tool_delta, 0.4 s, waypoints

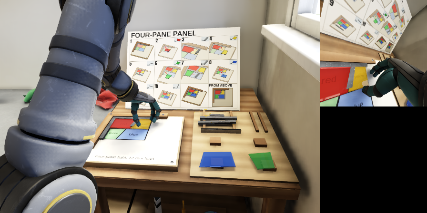R -68 366 655, 0 100 0, 85 1 52, 36, tips 14 14 104, 20 63 105, 5 63 105. Base. Camera 1269, -3 44 90, 100 7 0

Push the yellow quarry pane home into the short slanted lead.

R504500496500500499493t499506500i500495500m500494500 B500500500
